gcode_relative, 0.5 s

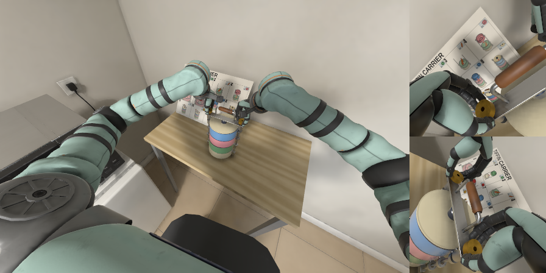R 495 31 236, 0 0 -100, 83 55 0, 22, tips 13 22 104, 20 56 105, 5 58 105. L 520 173 235, 0 0 -100, -100 -3 0, 21, tips 14 -22 104, 20 -58 105, 5 -55 104. Base. Head 20 47. Camera 85 27 592, 61 23 -75, 34 -94 -1

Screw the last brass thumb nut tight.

T1 G91 G1 X0.9 Y0.3 Z-0.4 A0.1 B0.1 C-40.4 S6.4
T1 M100 (thumb) 1.1 5.4 -1.1
T1 M100 (index) -0.9 -2.8 0.2
T1 M100 (middle) 0.2 -2.8 -1.6
T2 G91 G1 X-0.3 Y0.7 Z-0.3 A0.1 B0.2 C-40.8 S6.3
T2 M100 (thumb) -1.7 0.2 0.5
T2 M100 (index) 0.7 1.2 0.2
T2 M100 (middle) -0.5 -0.4 0.0
